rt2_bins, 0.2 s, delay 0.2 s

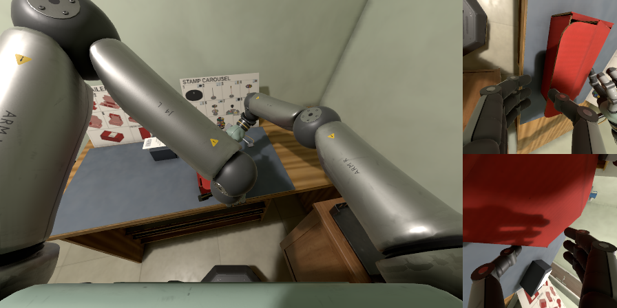R 591 49 101, -50 63 -59, -61 23 76, 70, tips 0 -40 145, 23 48 147, 0 47 147, -23 48 147. L 409 -5 120, 46 -4 -89, 86 26 44, 27, tips 0 23 144, 23 -23 146, 0 -22 146, -23 -22 147. Base. Head 0 48. Camera 135 0 611, 67 0 -75, 0 -100 0

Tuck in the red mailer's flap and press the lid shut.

0 128 128 128 128 128 128 98 128 125 128 128 128 128 128 128 128 128 128 128 128 128 128 128 128 128 195 128 128 128 128 128 128 128 128 128 128 128 128 128 128 128 128 128
